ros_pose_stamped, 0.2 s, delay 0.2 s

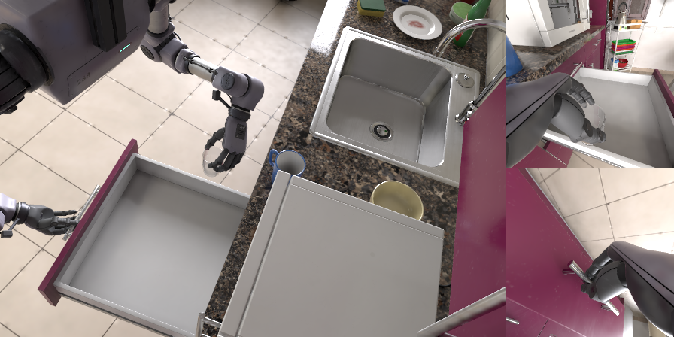R 34 -179 657, 78 62 11, 9 7 -99, 2, tips 16 37 124, 21 51 124, 5 56 126, -11 55 122, -29 50 110. L 279 152 864, -34 -41 -85, -75 66 -1, 53, tips 16 -7 126, 23 -73 125, 5 -78 125, -13 -75 121, -33 -72 109. Base. Camera 652 -471 1943, -20 52 -83, 82 55 14
right_pose: {position: {x: 0.0335, y: -0.1792, z: 0.6575}, orientation: {x: -0.602, y: 0.289, z: -0.324, w: 0.670}}
right_gripper: {position: 0.0017}
right_thumb: {thumb_x: 0.0159, thumb_y: 0.0366, thumb_z: 0.1235}
right_index: {index_x: 0.0208, index_y: 0.0511, index_z: 0.1243}
right_middle: {middle_x: 0.0050, middle_y: 0.0556, middle_z: 0.1258}
right_ring: {ring_x: -0.0115, ring_y: 0.0554, ring_z: 0.1225}
right_little: {little_x: -0.0286, little_y: 0.0499, little_z: 0.1096}
left_pose: {position: {x: 0.2791, y: 0.1520, z: 0.8639}, orientation: {x: 0.397, y: -0.875, z: 0.120, w: 0.251}}
left_gripper: {position: 0.0532}
left_thumb: {thumb_x: 0.0158, thumb_y: -0.0072, thumb_z: 0.1259}
left_index: {index_x: 0.0228, index_y: -0.0730, index_z: 0.1250}
left_middle: {middle_x: 0.0050, middle_y: -0.0779, middle_z: 0.1246}
left_ring: {ring_x: -0.0133, ring_y: -0.0747, ring_z: 0.1213}
left_little: {little_x: -0.0333, little_y: -0.0720, little_z: 0.1090}
base: {forward: 0.0000, left: 0.0000, turn_left: 0.000}

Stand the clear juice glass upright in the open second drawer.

right_pose: {position: {x: 0.0312, y: -0.1830, z: 0.6562}, orientation: {x: -0.601, y: 0.292, z: -0.323, w: 0.670}}
right_gripper: {position: 0.0000}
right_thumb: {thumb_x: 0.0223, thumb_y: 0.0694, thumb_z: 0.1066}
right_index: {index_x: 0.0198, index_y: 0.0400, index_z: 0.1203}
right_middle: {middle_x: 0.0050, middle_y: 0.0475, middle_z: 0.1227}
right_ring: {ring_x: -0.0115, ring_y: 0.0509, ring_z: 0.1211}
right_little: {little_x: -0.0287, little_y: 0.0507, little_z: 0.1096}
left_pose: {position: {x: 0.3114, y: 0.0890, z: 0.7965}, orientation: {x: 0.432, y: -0.859, z: 0.127, w: 0.244}}
left_gripper: {position: 0.0387}
left_thumb: {thumb_x: 0.0178, thumb_y: -0.0351, thumb_z: 0.1229}
left_index: {index_x: 0.0220, index_y: -0.0587, index_z: 0.1210}
left_middle: {middle_x: 0.0050, middle_y: -0.0689, middle_z: 0.1226}
left_ring: {ring_x: -0.0135, ring_y: -0.0710, ring_z: 0.1207}
left_little: {little_x: -0.0335, little_y: -0.0718, little_z: 0.1090}
base: {forward: -0.0001, left: 0.0000, turn_left: 0.000}
